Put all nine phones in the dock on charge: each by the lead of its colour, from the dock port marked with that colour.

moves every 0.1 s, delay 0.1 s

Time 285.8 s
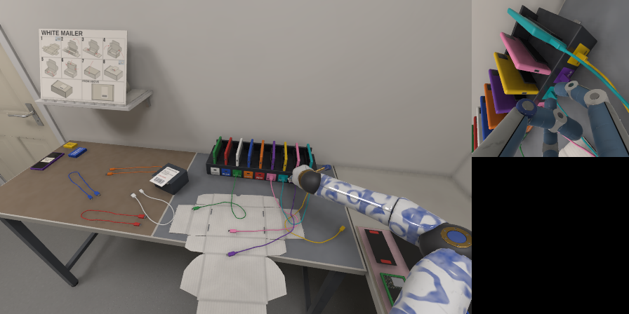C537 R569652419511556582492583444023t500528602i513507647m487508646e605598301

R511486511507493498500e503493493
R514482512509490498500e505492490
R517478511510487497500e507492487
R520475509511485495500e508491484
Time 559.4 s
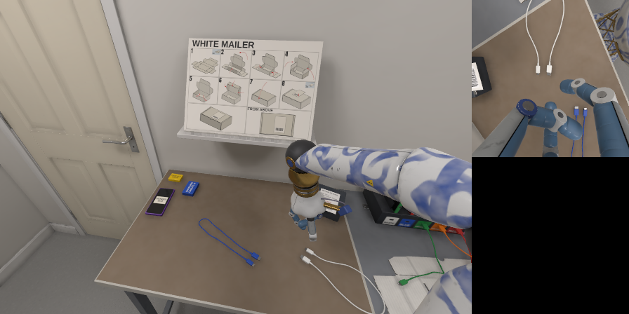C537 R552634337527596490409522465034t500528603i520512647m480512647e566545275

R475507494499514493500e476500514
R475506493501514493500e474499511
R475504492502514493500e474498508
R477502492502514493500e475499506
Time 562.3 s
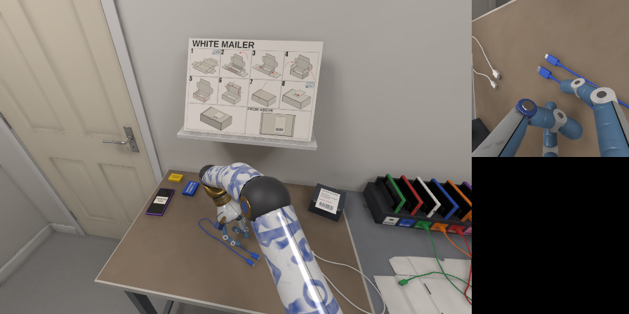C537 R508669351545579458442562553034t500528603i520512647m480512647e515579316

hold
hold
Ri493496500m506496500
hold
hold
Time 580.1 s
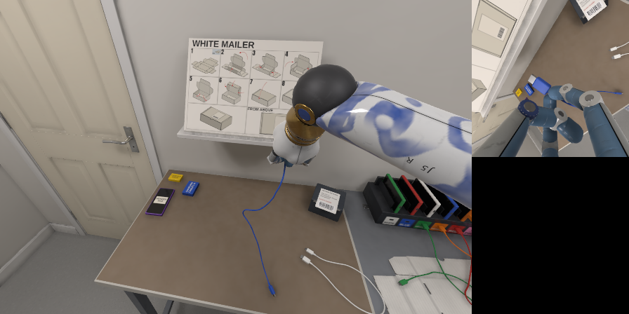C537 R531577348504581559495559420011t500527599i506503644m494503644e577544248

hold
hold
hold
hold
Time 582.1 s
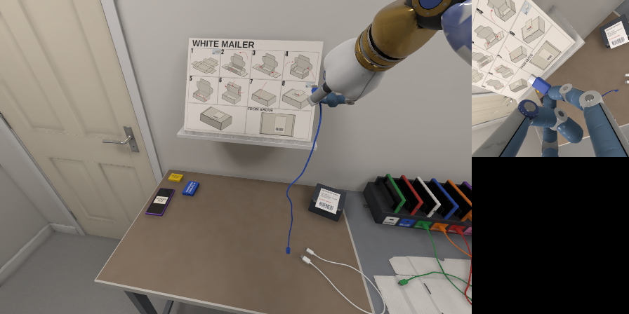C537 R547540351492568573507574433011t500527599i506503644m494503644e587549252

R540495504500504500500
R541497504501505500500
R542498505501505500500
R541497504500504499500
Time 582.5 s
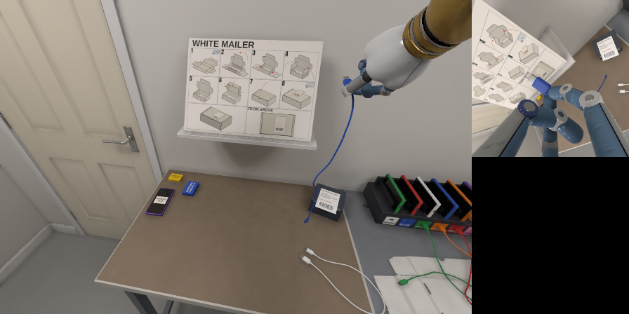C537 R567538354496567574503574433011t500528599i506503644m494503644e590551251

R537497504500504499500
R532498504500504500500
R524499502500503500500
R515499502
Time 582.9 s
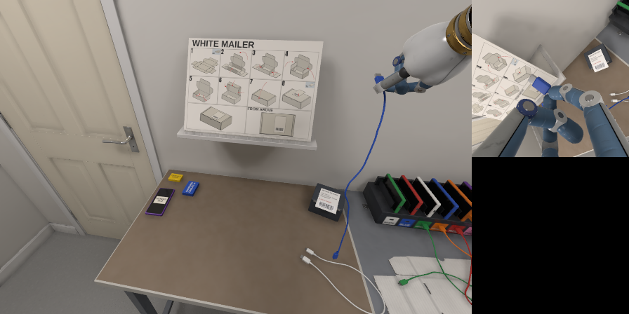C537 R580537355499567574500574433011t500527599i506503644m494503644e592553253

R506499501500501499500
hold
R500500500500501500500
hold
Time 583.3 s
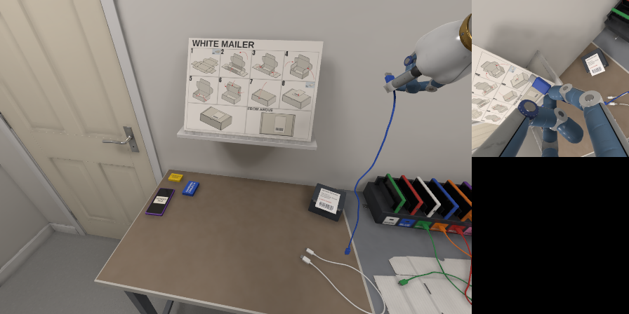C537 R583537355501567574499574433011t500527599i506503644m494503644e592553253

hold
hold
hold
hold
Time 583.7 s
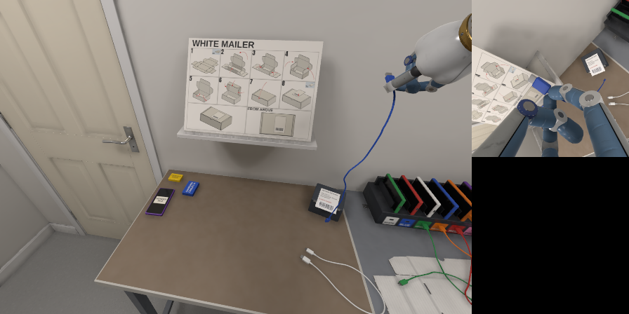C537 R583537355501567574499574433011t500528599i506503644m494503644e592553253

hold
hold
hold
hold
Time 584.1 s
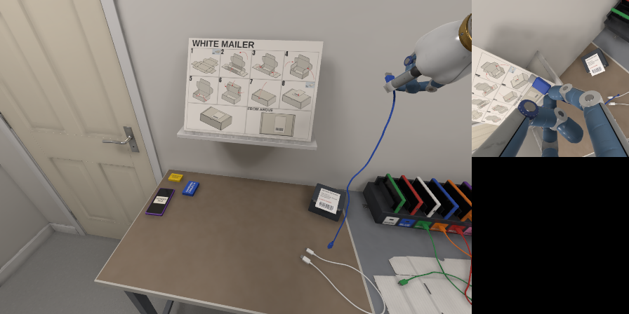C537 R583537355501567574499574433011t500527599i506503644m494503644e592553253

hold
hold
hold
hold
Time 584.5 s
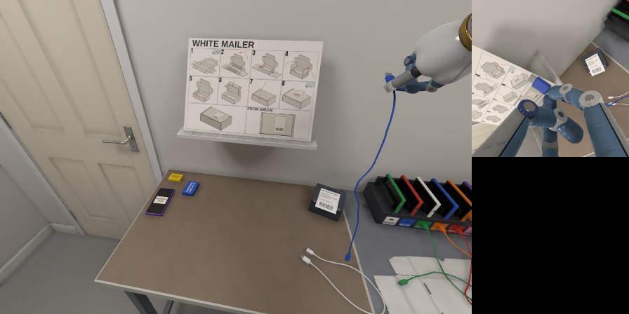C537 R583537355501567574499574433011t500528599i506503644m494503644e592553253

hold
hold
hold
hold
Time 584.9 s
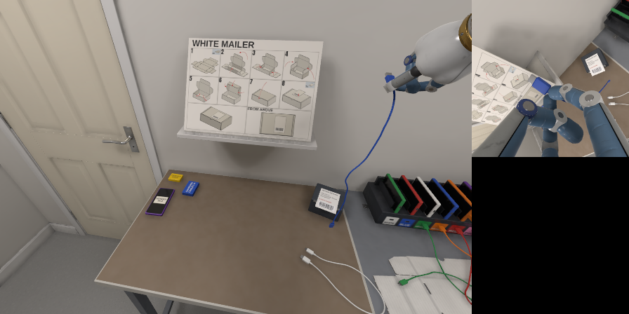C537 R583537355501567574499574433011t500527599i506503644m494503644e592553253

hold
hold
hold
hold
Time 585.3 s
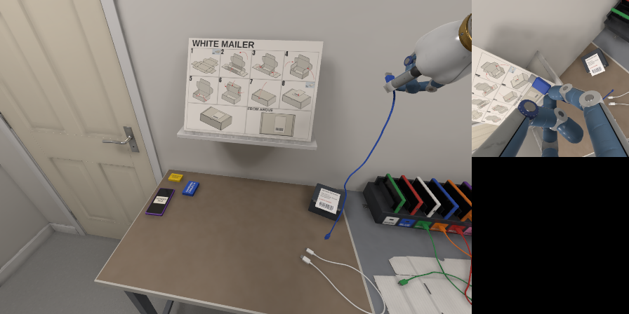C537 R583537355501567574499574433011t500527599i506503644m494503644e592553253

hold
hold
hold
hold
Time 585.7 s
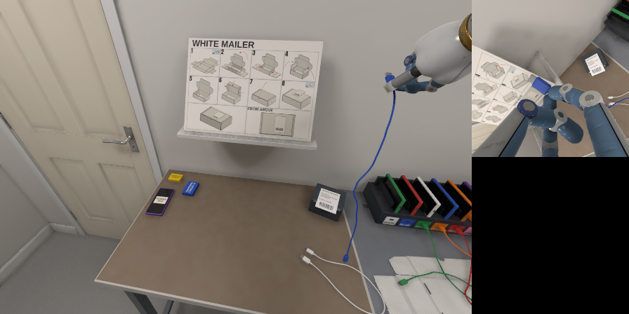C537 R583537355501567574499574433011t500528599i506503644m494503644e592553253

hold
hold
hold
hold
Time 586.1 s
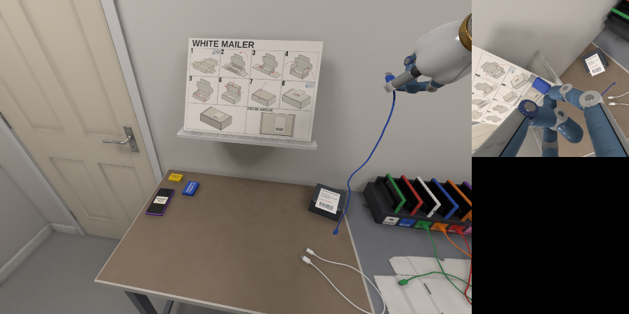C537 R583537355501567574499574433011t500527599i506503644m494503644e592553253

hold
hold
hold
hold
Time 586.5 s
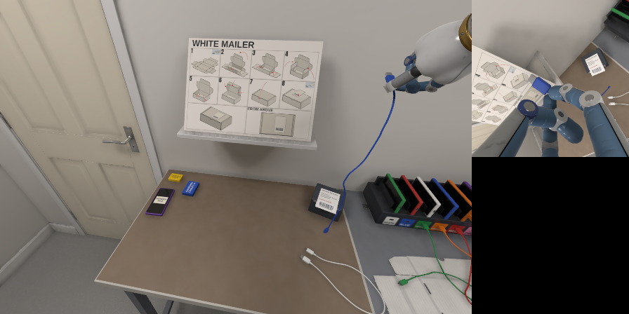C537 R583537355501567574499574433011t500528599i506503644m494503644e592553253

hold
hold
hold
hold
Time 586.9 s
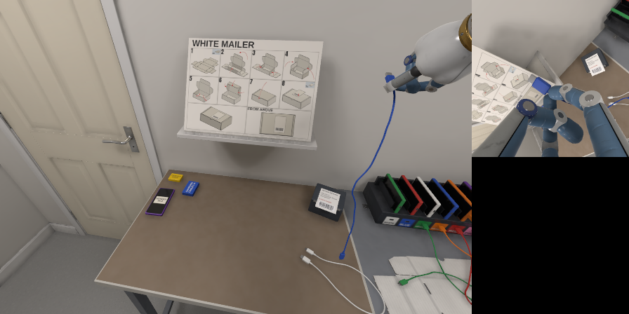C537 R583537355501567574499574433011t500527599i506503644m494503644e592553253

hold
hold
hold
hold
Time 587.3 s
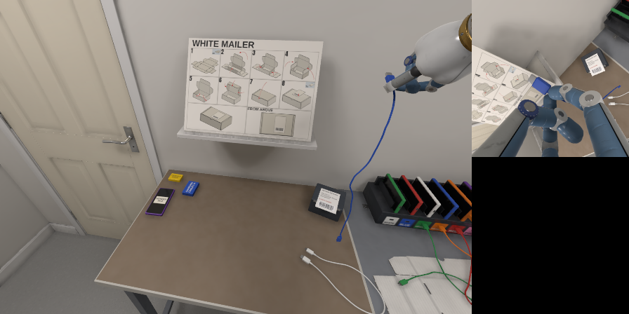C537 R583537355501567574499574433011t500527599i506503644m494503644e592553253

hold
hold
hold
hold
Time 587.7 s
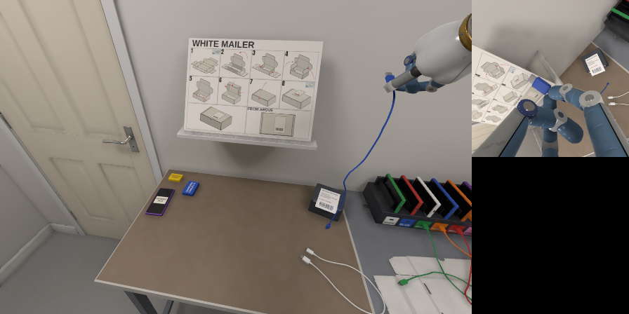C537 R583537355501567574499574433011t500528599i506503644m494503644e592553253

hold
hold
hold
hold
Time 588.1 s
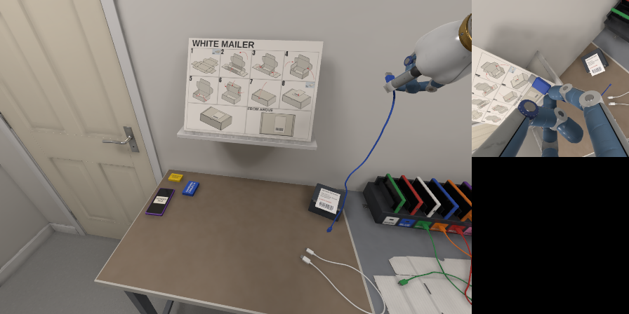C537 R583537355501567574499574433011t500527599i506503644m494503644e592553253

hold
hold
hold
hold
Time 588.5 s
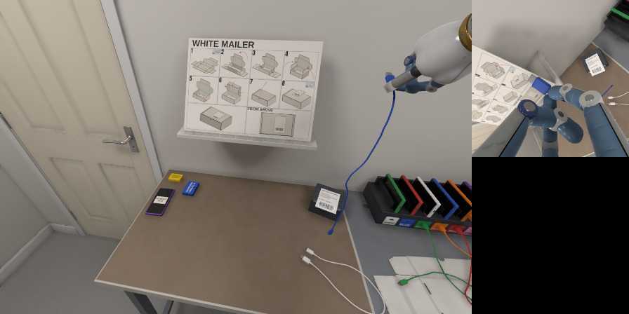C537 R583537355501567574499574433011t500528599i506503644m494503644e592553253

hold
hold
hold
hold
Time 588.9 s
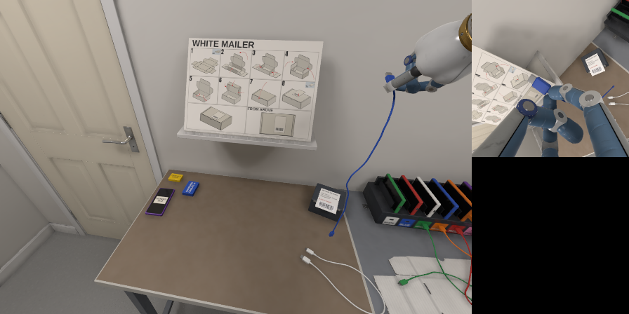C537 R583537355501567574499574433011t500527599i506503644m494503644e592553253

hold
hold
hold
hold
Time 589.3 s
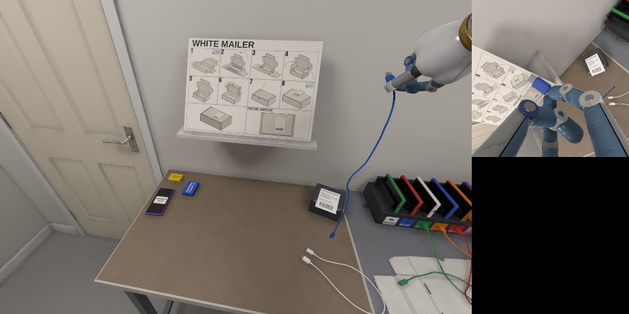C537 R583537355501567574499574433011t500527599i506503644m494503644e592553253

R502503500500501500500
R505508501500502500500
R510516502500505500500e504502489
R514522503500507500500
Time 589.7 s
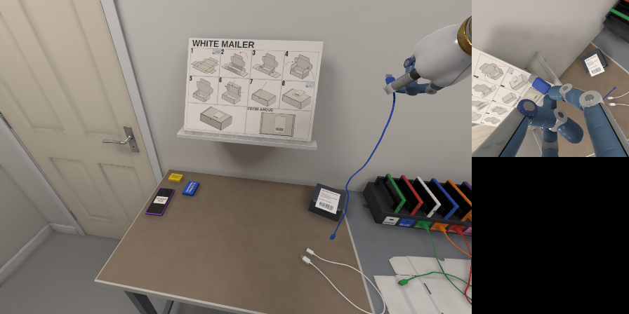C537 R584539356503567574498574433011t500528599i506503644m494503644e593553251

R518526503500508500500
R521527503499508500500
R523524500498507500500
R524520497497506501500
